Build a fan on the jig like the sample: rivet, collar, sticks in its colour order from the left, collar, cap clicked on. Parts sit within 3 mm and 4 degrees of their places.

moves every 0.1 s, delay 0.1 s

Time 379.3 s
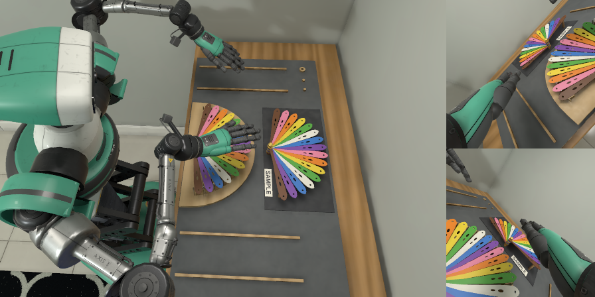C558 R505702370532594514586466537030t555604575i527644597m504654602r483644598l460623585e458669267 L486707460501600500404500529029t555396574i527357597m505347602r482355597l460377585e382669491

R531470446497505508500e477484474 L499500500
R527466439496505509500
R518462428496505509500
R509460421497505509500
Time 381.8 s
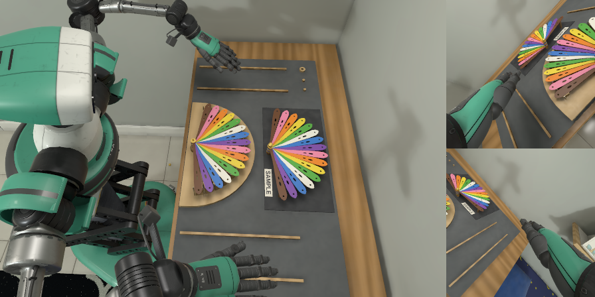C558 R494661275499600500597500523030t555604575i527644597m504654602r483645598l460623585e408663240 L483708460499600500404499529029t555396574i527357597m505347602r482355597l460377585e377669493

B454513500
B446515500
B440517500
B435519500
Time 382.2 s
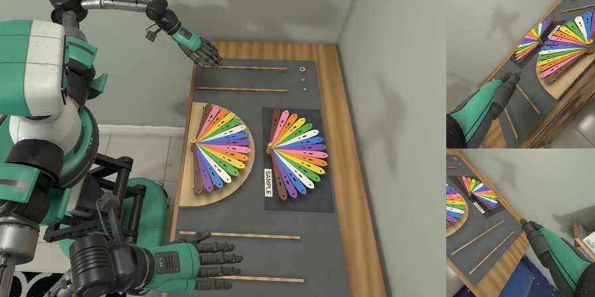C558 R473660282500600500597500523030t555604575i527644597m504654602r483644598l460623585e387663247 L463707467500600500404500529029t555396574i527357597m505347602r482355597l460377585e356669499

B432520500
B429519497
B431516497
B436516500
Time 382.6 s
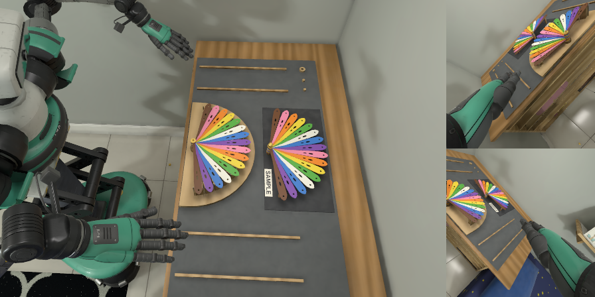C558 R446660291500600500597500522030t555604575i527644597m504654602r483645598l460623585e359663256 L435708477500600500404500530029t555396574i527357597m505347602r482355597l460377585e328669508

B441517501
B448517502
B456515501
B465512501
